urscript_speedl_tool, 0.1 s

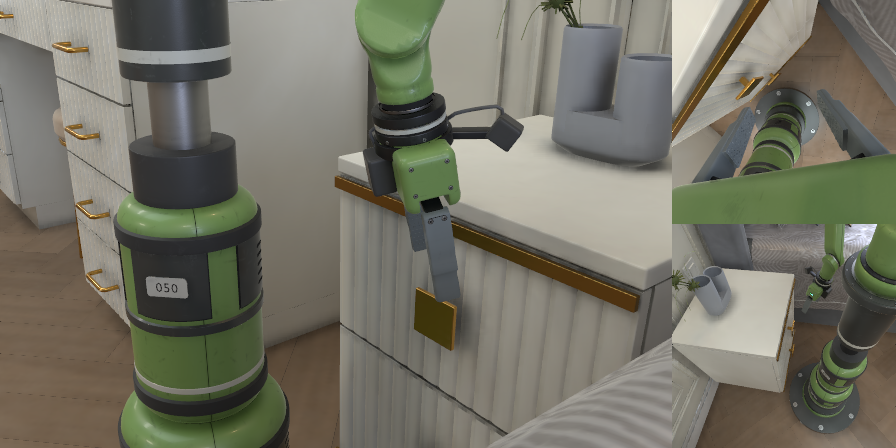R 95 281 610, 20 97 13, 13 11 -99, 83. Camera 496, 0 37 93, 100 0 0

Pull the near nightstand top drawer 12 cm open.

speedl(in_tool([-0.028, -0.072, 0.097, 0.14, 0.21, -0.65]), a=5)
rq_move(51)
